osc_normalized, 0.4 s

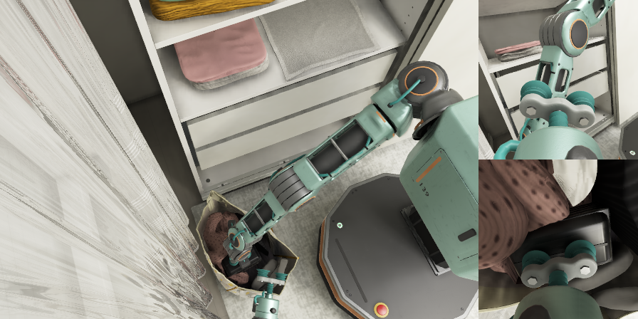R 547 -169 310, -1 1 -100, -99 -14 1, 0. L 503 -34 734, -51 -86 8, -79 42 -44, 40. Camera 598 89 1765, -11 -38 -92, -93 36 -3

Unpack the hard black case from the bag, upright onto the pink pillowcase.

[0.001, 0.000, -0.036, 0.000, 0.000, 0.000, 1.00, 0.000, 0.000, 0.000, 0.000, 0.000, 0.000, -1.00]
